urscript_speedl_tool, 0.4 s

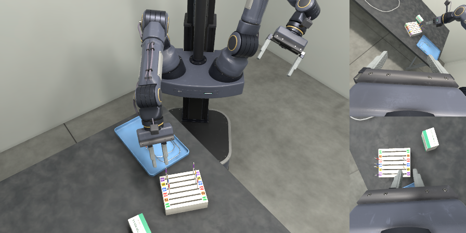R -57 846 590, 14 86 -49, -97 1 -26, 28. L 344 676 880, -50 62 -60, -86 -34 37, 110. Camera 991, -1 73 68, 100 1 0

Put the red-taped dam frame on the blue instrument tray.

speedl(in_tool([0.095, -0.025, 0.082, -0.09, -0.07, 0.11]), a=5) # right
rq_move(190) # right
speedl(in_tool([0.000, 0.000, 0.000, 0.00, 0.00, 0.00]), a=5) # left
rq_move(0) # left
